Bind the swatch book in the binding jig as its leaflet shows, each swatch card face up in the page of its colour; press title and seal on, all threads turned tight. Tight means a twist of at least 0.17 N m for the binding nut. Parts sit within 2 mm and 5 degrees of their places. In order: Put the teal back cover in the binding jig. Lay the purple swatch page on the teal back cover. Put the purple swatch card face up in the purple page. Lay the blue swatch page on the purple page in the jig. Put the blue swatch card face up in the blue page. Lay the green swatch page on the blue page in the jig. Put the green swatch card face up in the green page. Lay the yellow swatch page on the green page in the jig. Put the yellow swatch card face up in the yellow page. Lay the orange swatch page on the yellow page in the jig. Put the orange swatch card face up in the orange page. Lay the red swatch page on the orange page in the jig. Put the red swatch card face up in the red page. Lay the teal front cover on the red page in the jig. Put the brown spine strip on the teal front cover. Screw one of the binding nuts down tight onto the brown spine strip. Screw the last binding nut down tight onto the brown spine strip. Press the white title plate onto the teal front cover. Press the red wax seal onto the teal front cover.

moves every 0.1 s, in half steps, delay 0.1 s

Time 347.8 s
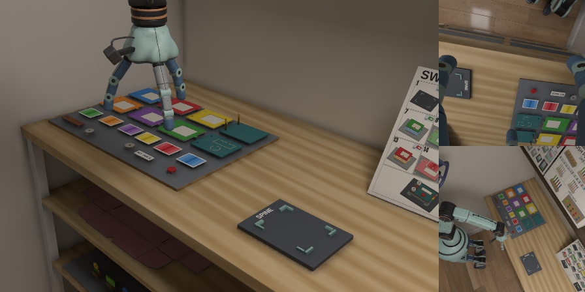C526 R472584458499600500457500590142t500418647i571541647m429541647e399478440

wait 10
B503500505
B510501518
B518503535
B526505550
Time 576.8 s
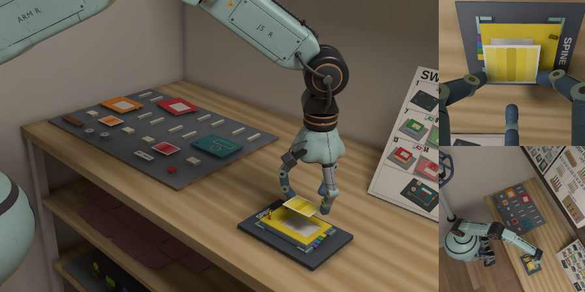C526 R548626451503600502472499596060t500457646i537520646m476514647e470521452

R500516500
R502532501
R502536501
R500530500
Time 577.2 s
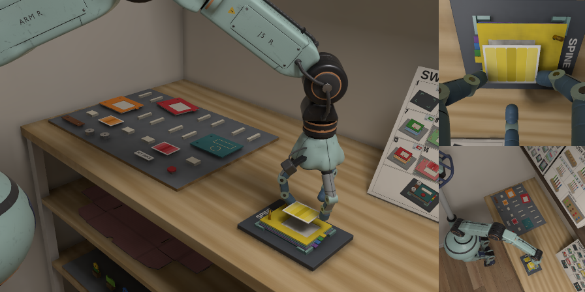C526 R549630451503600502472499596060t500457646i537520646m476514647e471523452

R500518500
hold
hold
hold
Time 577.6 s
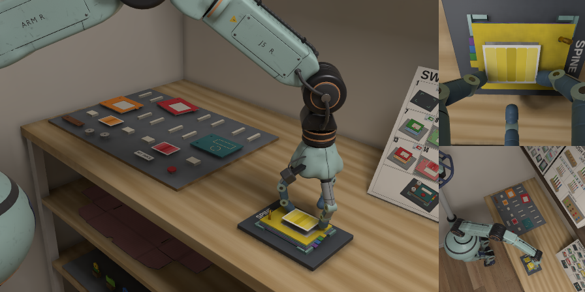C526 R549633451503600502472499596060t500457646i537520646m476514647e472525452

hold
R500504500
R500506500
R500506500
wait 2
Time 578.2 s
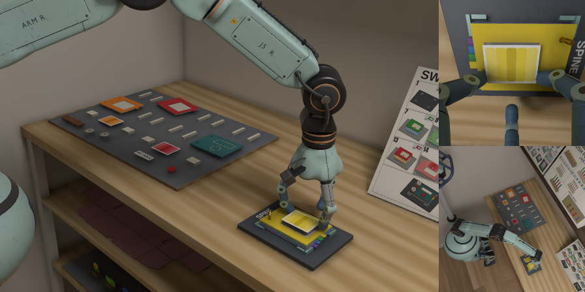C526 R549634451503600502472499596059t500457646i537520646m476514647e472526452

R500500500t500493500i506504500
Rt500488500i510506500
Rt500484499i514508499
Rt500495500i514508499
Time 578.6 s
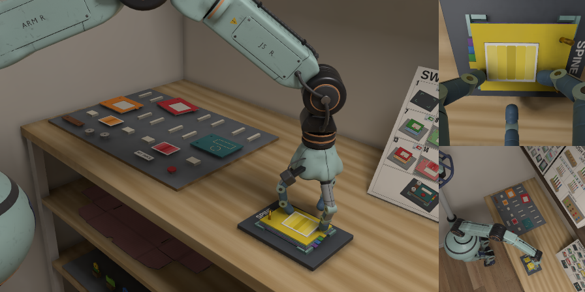C526 R549634451503600502472499596066t500452646i540522646m476514647e472526452

Rt500503500i508505499
Rt500507501i497499501
Ri492496501
Rt500503500i491495501
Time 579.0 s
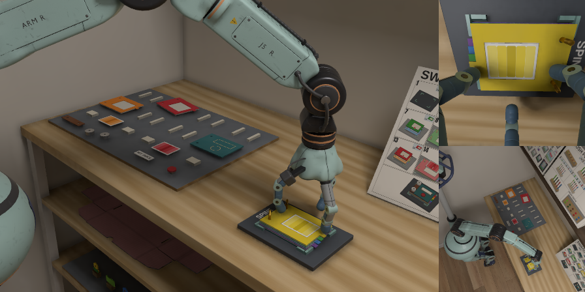C526 R549634451503600502472499596077t500449646i551529645m476514647e472526452

Ri490495501
Rt500501500i489495501
Ri488495500
hold
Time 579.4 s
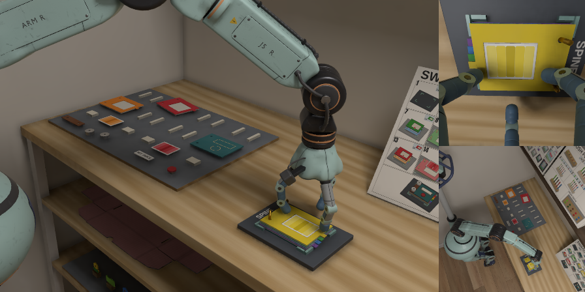C526 R548634451503600502472499596067t500451646i542524647m476514647e472526452

R500500500t500506499i496497495m491505495
R500482500t500512492i499498494m491505494
R496466505t500512491i500499495
R479462523t500506494i498499494m497502494
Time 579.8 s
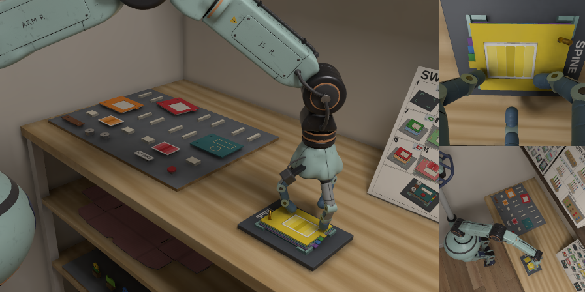C526 R549633451503600502472499596061t500457645i533519643m471517643e472525452

R461468543t500503497i500501500m498501500
R445480564t500505500i492496498m507496498
R435494578t500499501i499499498m501499498
R430500583t500502500i497498499m503498499
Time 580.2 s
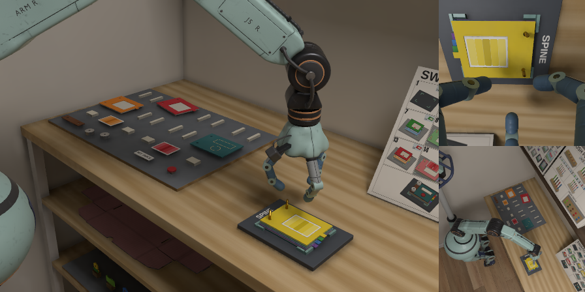C526 R541626460504600502472499596057t500465638i532519640m468518640e466515457

R430500583t500507498i490494495m511494495
R430500583t500500498i502501500m498501500
R430500583t500504498i495497497m506497497
R427500584t500495499i507504500m493504500
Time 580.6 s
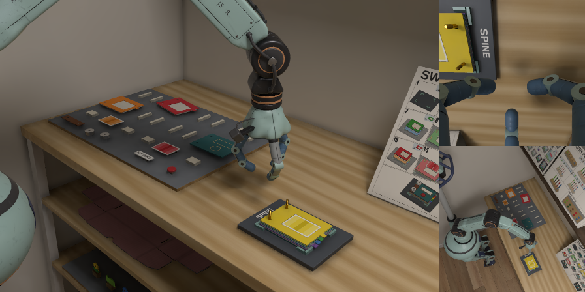C526 R525626478504600502472499596041t500470637i524514636m476514636e457506466

R427500584t500497500
R430502583
R430502583
R430502583
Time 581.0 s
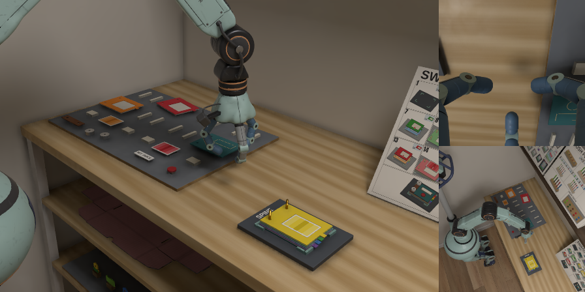C526 R509626496504600502472500596053t500465637i530517636m470517636e449501475

R430502583502498501500
R429504584
R428506582
R428506582
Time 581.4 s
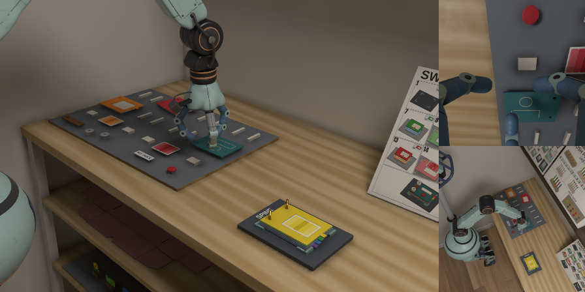C526 R493627514504600502471499596055t500465637i531518636m469518636e442498483

R430506583
R430506583504500501500
R430506583
R428506582
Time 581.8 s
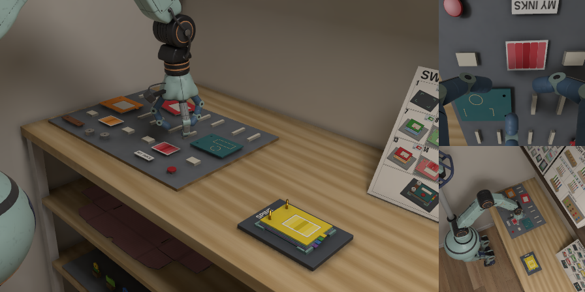C526 R477628532504600503471499596055t500465637i531518636m469518636e435498492

R427506584
R428508582
R430508583
R430508583
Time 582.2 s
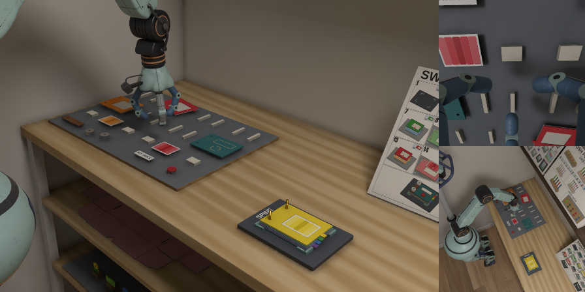C526 R461629550504600503472499596055t500465637i531518636m469518636e428501501

R428506582
R427506584502498501500
R430506583
R430508583
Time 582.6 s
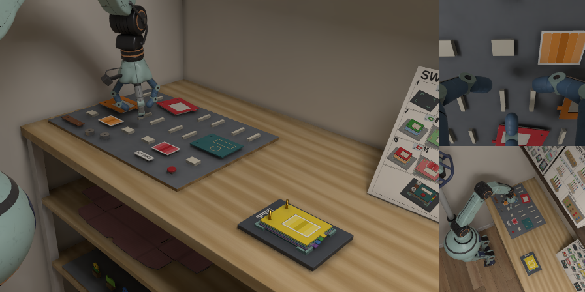C526 R445631568505600503471499596055t500465637i531518636m469518636e420506510

R430506581
R434506573
R443506563
R455504550
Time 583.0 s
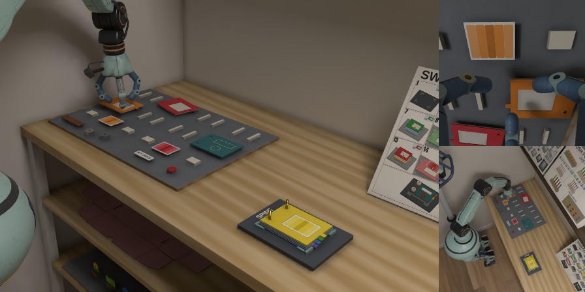C526 R430632585505600503471499596055t500465637i531518636m469518636e413513520

R470504535
R484502521
hold
hold
